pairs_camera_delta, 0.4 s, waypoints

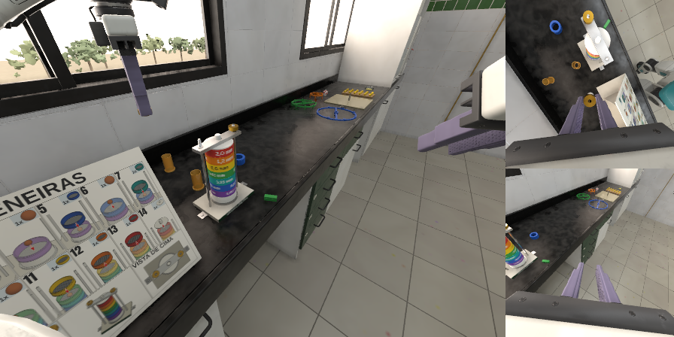R 283 -36 295, 17 14 98, 97 13 -18, 30. L -251 -140 456, 0 83 56, 53 48 -70, 29. Base. Head 25 34. Camera 1365, 0 -82 -57

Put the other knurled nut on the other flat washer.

R: position x=-1 y=+0 z=+0 rotation rx=-0.1 ry=+0.1 rz=+0.0 | L: position x=-2 y=+0 z=+0 rotation rx=+0.2 ry=+0.1 rz=-0.1 grip=-5 | base forward=+12 left=-1 turn_left=-8.4 | head pan=-0.1 tilt=+0.0
